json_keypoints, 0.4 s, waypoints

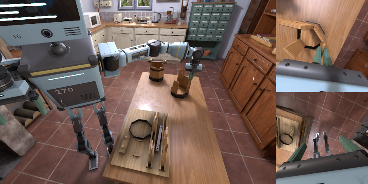R 417 -113 1185, 0 0 -100, 0 -100 0, 110. L 137 847 959, 0 -1 -100, 51 86 -1, 8. Base. Camera 836 159 1510, -75 26 -61, 34 94 -2
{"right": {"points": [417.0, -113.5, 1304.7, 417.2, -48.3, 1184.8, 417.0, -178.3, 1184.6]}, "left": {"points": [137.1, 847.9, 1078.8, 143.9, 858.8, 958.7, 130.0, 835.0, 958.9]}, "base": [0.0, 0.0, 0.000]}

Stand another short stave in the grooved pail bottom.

{"right": {"points": [417.0, -113.3, 1304.7, 417.2, -48.2, 1184.8, 417.0, -178.2, 1184.6]}, "left": {"points": [136.7, 847.0, 1059.6, 141.7, 854.9, 939.6, 131.6, 837.6, 939.7]}, "base": [0.0, 0.1, 0.000]}
